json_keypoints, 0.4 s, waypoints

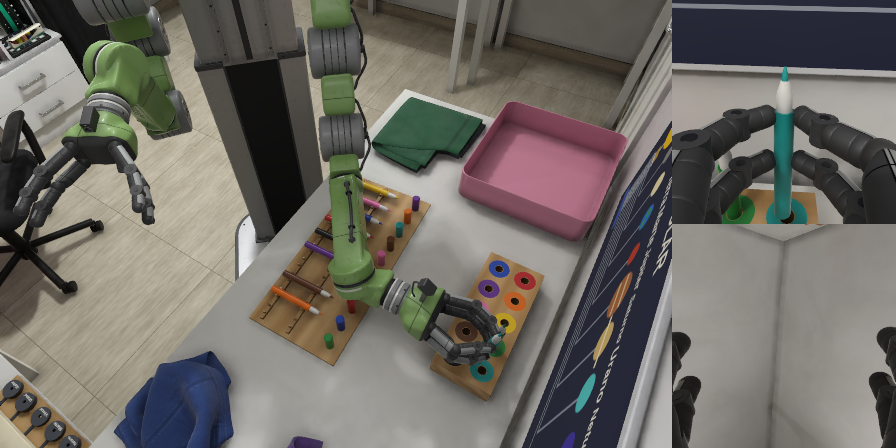R 535 -192 1185, 97 -11 -21, 9 99 -10, 126, tips 18 -74 147, 18 74 147, -18 74 147, -18 -74 147. L 701 352 907, 62 78 -9, 78 -63 0, 9, tips 18 12 146, 18 -13 146, -18 -13 146, -18 13 146. Base. Camera 961 119 1634, -60 2 -80, 14 99 -7
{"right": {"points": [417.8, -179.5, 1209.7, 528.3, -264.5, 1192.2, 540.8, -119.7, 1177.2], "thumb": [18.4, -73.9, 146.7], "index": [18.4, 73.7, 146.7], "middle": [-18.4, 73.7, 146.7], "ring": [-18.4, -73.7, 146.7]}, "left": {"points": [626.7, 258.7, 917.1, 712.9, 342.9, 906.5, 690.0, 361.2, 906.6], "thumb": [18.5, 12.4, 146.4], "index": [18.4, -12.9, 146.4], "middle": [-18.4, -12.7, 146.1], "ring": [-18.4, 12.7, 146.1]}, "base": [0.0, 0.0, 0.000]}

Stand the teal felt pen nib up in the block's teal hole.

{"right": {"points": [418.3, -179.5, 1209.5, 528.7, -264.5, 1191.9, 541.3, -119.8, 1177.0], "ring": [-18.4, -73.6, 146.7]}, "left": {"points": [627.1, 266.9, 897.7, 716.6, 347.3, 892.7, 702.1, 361.0, 892.7], "thumb": [18.2, 2.1, 142.0], "index": [18.4, 2.5, 139.9], "middle": [-18.4, 2.6, 139.7], "ring": [-18.4, -2.5, 139.7]}}
